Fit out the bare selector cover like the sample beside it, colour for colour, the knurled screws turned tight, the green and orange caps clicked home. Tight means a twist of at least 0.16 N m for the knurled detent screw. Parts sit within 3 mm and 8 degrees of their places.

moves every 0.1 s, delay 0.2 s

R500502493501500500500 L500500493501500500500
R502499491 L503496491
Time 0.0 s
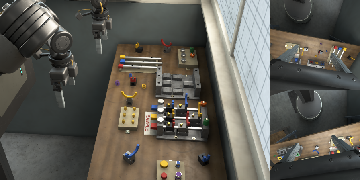C539 R445676455500600499510501600110e446582389 L466680542500600500511500599110e425587578

R502494492e498492528 L503491491e492507518
R500486496e498484530 L501484495e491501521
R498478500e498477531 L499477499e490494521
R497473502e497475529 L498472501e488491520
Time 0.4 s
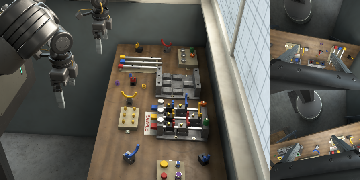C539 R446675453500600500510500600110e447582386 L467679540500600501511499599110e427585576

R496473503e497475527 L498473502e490490518
R496474503e498476525 L497474502e493489515
R496477503e500478523 L497477502e497489513
R497477502e500479520 L497478501e499487510
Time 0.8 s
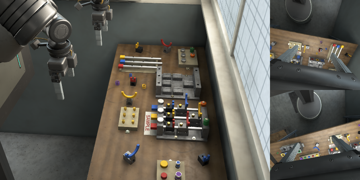C539 R446663453500600500510499599110e446572388 L467667540500600501511499599110e425576578

R497479501e501480518 L498479500e501487508
R497478499e501480516 L498478498e501486507
R498479498e501480516 L499477496e502486507
R499479496e501480517 L499478495e501487508
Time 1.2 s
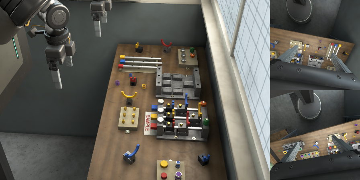C539 R446655454500600500510500600110e445562389 L467659541500600501510499599110e423568580

R500483495e503482520 L500481494e502490510
R500489493e504487523 L502488493e501496513
L503495491
hold
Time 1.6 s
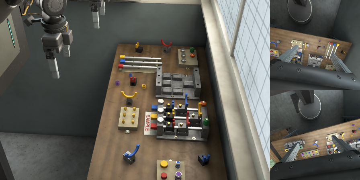C539 R445646455500600500510500600110e446553387 L466650542500600500510500599110e425558578

hold
R500500497
hold
hold
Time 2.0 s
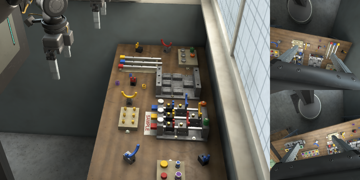C539 R446646453500600500510500600110e447552385 L467650540500600501511499599110e428555576

L498499502 B500500504
B500500511
L497500502 B500500522
B500500532
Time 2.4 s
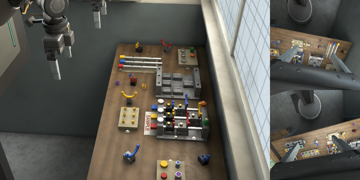C539 R446645453500600500509500600110e447552388 L467649540500600501510499600110e426556578

R495500504 L495500503 B500500541
R495500505 B500500549
L494501505 B500500557
L492502509 B499500563
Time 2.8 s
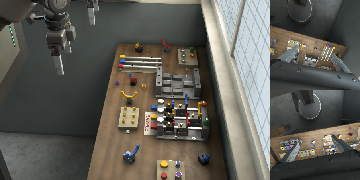C539 R446645460500600501499499600110e451551399 L458649549500600501500499600110e412558586

B498500568
B499500575
B500500580
R500500494 L500498494 B501500581
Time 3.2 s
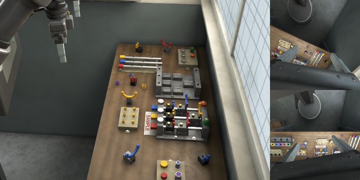C539 R441645478500600500480500598110e457551418 L436650567500600500481500598110e383560594

B501500583
B501500584
B500500584
B500500582
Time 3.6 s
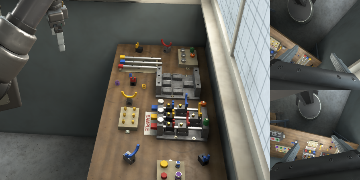C539 R434645493500600501458500591110e462550440 L408649579500600501458499591110e349560594

B500500577
B500500573
B500500567
B500500561
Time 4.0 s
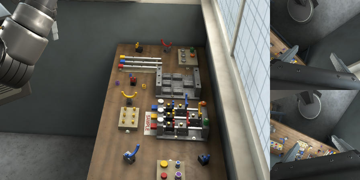C539 R421645509500600500437500578110e462551463 L375649586500600501438500578110e315560585

B500500553
B500500546
L499500498 B500500538
B500501529
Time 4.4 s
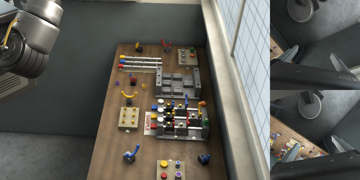C539 R411645517500600500425500566110e458551480 L353649585500600501425499567110e292560574

B500501519
R501501497 B500501509
R501501498 L502500498 B505501504
B516501502
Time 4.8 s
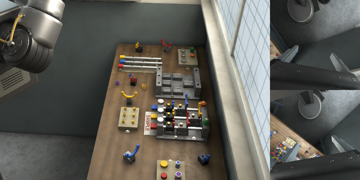C539 R406645520500600500420500561110e455551488 L343649584500600501421499561110e282560567

L500500499 B525501501
B523500496
B514500493
B515500495
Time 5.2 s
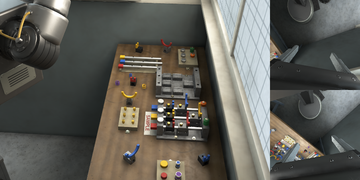C539 R409645525500600501419500559110e458550494 L345649588500600501420499560110e283560570

B527500499
B541500500
B548500499
B545500499
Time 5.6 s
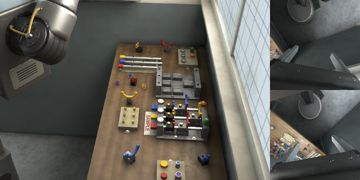C539 R414645530500600501420500560110e464551500 L351649593500600501420499561110e289560577

B534500498
B517500498
B511500499
B517500502
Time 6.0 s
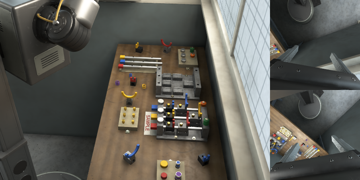C539 R428646550499600499420500560110e475551514 L365650613499600499421499561110e300560592

B525500503
B522500501
B512500499
B510500499
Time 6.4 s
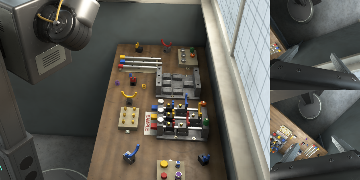C539 R427644548501600502420500560110e478550520 L364647611501600502420499560110e303560597

B514500500
B513500501
B505500499
B500500495
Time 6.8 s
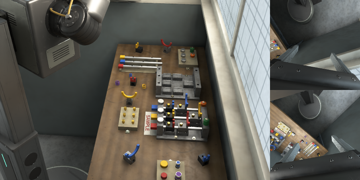C539 R434646558500600500420500560110e483551524 L372650622499600500421499561110e309560602

B499500488
B500500480
B500500472
R499501500 B500500466
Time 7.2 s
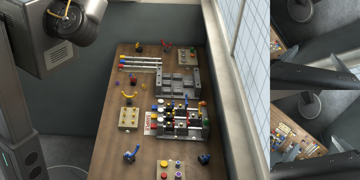C539 R435645555500600501422500562110e484550524 L374649620500600501422499563110e311560605

L499500498 B500500458
B500500451
B500500445
B500500440
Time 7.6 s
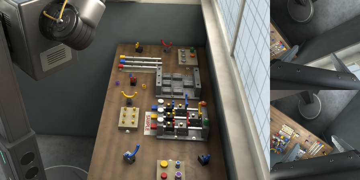C539 R442645551500600500429500570110e487551515 L389649623500600501429500571110e323560612

R499501499 B500500435
L499500499 B500500431
B500500427
B500500422
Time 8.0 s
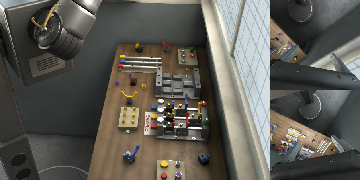C539 R452645540500600500443500582110e491551498 L412649620500600501443499582110e347560623

B499500414
R508504491 L508501492500501501500 B500500414
B501500415
B500500413
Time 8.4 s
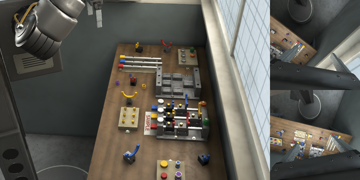C539 R463646532500600498463502593110e494552474 L443652619500600499464501593110e383557629

B500500412
L509499495 B501500413
B501500413
B501500416
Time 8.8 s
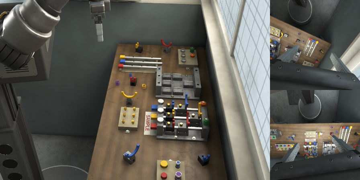C539 R471645505500600501488499599110e489552444 L473648594500600501489499599110e423554624

B501500419
B500500421
B499500423
B499500428
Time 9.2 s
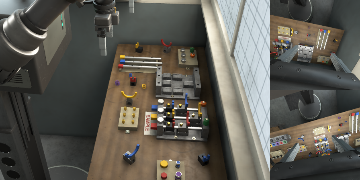C539 R476646486499600501513499599110e474551430 L501649572499600501514499599110e450559620

R503502498 B500500432
B501499437
L502499486 B501499443
B500499449
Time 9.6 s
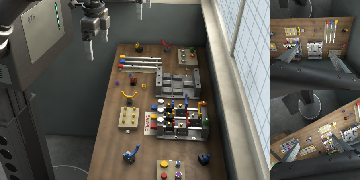C539 R471645476501600499533501595110e459551415 L513649555501600499534501594110e477559605

B498500451
B498500456
B499500466
B500500475
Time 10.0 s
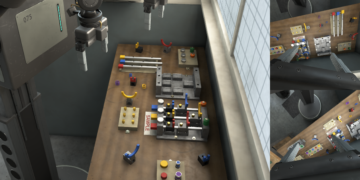C539 R470645463500600500544500590110e447552398 L521650537500600500546500589110e496555583

L506503517498499500500 B500500484
R511500524 L510508523 B501500493
hold
hold
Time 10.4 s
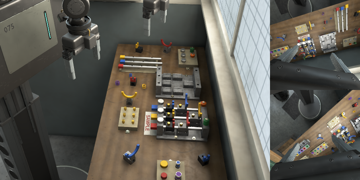C539 R464645453501600501552499585110e441552401 L522648522501600501553498585110e503558580

hold
hold
hold
R492501490
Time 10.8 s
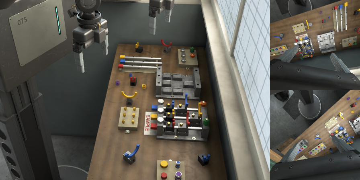C539 R469645459500600499552501585110e441552400 L526650528500600499552501585110e503558579

L498499496
hold
hold
hold
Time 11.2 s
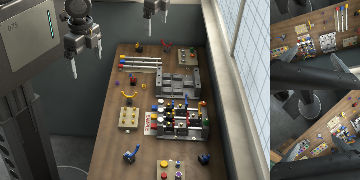C539 R464645452501600501552498585110e441552399 L521648521501600502553498585110e503558579

B500500500
hold
hold
hold
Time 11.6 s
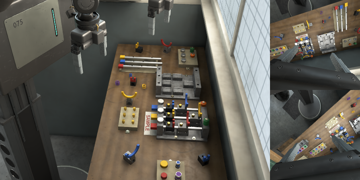C539 R468645459500600499552501585110e442552402 L525650528500600499552501585110e503559581

hold
hold
hold
hold
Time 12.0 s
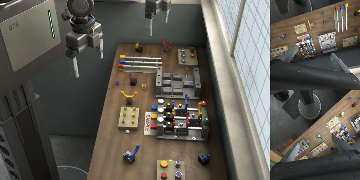C539 R465645454501600501552499585110e441552401 L523648523501600501553499585110e504558580

hold
hold
hold
hold
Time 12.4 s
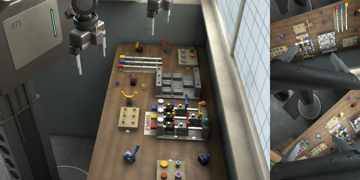C539 R468646458500600500552500585110e442552402 L525650526500600500553500585110e504559581

hold
hold
hold
hold
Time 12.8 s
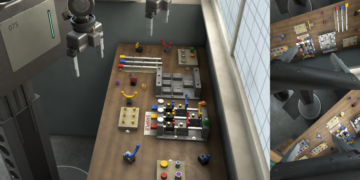C539 R466645455501600500552499585110e442552402 L523649524501600501553499585110e504559581

hold
hold
hold
hold
